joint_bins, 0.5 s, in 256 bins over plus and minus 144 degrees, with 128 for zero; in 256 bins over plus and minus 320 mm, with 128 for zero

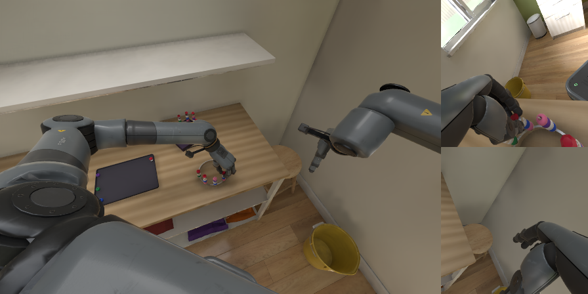R joints 69 70 -65 118 -125 81 -98, 519 -144 1074, 0 0 -100, 96 -28 0, 96, tips 17 -13 122, 29 106 123, 6 107 125, -18 107 121. L joints 42 63 -66 105 100 -50 -63, 468 151 864, 1 1 -100, 14 99 1, 6, tips 17 -36 123, 25 -59 125, 6 -59 124, -13 -42 57. Torso joints 751. Camera 120 27 1500, 58 23 -78, 36 -93 0

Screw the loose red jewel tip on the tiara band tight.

128 128 128 128 128 128 128 255 128 128 128 128 128 128 128 128 128 128 128 128 135 117 127 116 132 104 98 0 128 128 128 128 128 128 128 128 128 128 128 128 128
